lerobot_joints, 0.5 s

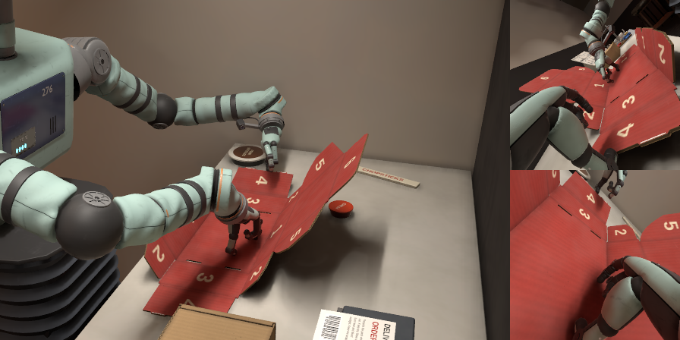R joints 81 23 -81 85 77 -49 29, 476 112 805, 1 0 -100, 38 93 0, 39, tips 12 3 95, 13 73 95, 5 37 62. L joints 16 49 12 82 139 -102 -45, 454 385 844, 16 -40 -90, -32 84 -43, 40, tips 13 -2 95, 13 -73 95, 5 -36 62. Torso joints 212. Base. Camera 783 -838 1467, -26 86 -44, 96 29 0
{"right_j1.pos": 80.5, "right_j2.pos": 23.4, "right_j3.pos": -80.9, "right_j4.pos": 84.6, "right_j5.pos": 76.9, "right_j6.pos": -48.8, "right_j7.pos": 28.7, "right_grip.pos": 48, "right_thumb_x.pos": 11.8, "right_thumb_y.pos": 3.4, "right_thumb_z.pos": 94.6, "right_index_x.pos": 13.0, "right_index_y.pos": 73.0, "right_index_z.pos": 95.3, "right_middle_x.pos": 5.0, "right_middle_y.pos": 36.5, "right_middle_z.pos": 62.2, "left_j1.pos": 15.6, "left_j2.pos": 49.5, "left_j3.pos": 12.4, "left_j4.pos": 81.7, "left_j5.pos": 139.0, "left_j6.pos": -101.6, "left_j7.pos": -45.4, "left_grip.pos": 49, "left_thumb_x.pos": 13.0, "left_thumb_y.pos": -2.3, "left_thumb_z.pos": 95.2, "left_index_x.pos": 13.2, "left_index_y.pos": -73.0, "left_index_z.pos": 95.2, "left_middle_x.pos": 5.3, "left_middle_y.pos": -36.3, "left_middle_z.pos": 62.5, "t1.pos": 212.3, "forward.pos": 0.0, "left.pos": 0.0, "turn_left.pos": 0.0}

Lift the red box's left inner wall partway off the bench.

{"right_j1.pos": 79.0, "right_j2.pos": 22.8, "right_j3.pos": -81.0, "right_j4.pos": 83.7, "right_j5.pos": 74.9, "right_j6.pos": -46.7, "right_j7.pos": 28.1, "right_grip.pos": 29, "right_thumb_x.pos": 20.4, "right_thumb_y.pos": 11.8, "right_thumb_z.pos": 96.7, "right_index_x.pos": 12.0, "right_index_y.pos": 75.0, "right_index_z.pos": 96.3, "right_middle_x.pos": 5.0, "right_middle_y.pos": 36.5, "right_middle_z.pos": 61.5, "left_j1.pos": 18.2, "left_j2.pos": 54.0, "left_j3.pos": 5.8, "left_j4.pos": 97.2, "left_j5.pos": 126.3, "left_j6.pos": -96.1, "left_j7.pos": -28.6, "left_grip.pos": 35, "left_thumb_x.pos": 19.8, "left_thumb_y.pos": -13.7, "left_thumb_z.pos": 92.6, "left_index_x.pos": 13.2, "left_index_y.pos": -73.0, "left_index_z.pos": 95.1, "left_middle_x.pos": 5.3, "left_middle_y.pos": -36.4, "left_middle_z.pos": 62.8, "t1.pos": 210.6, "forward.pos": 0.0, "left.pos": -0.2, "turn_left.pos": 0.0}
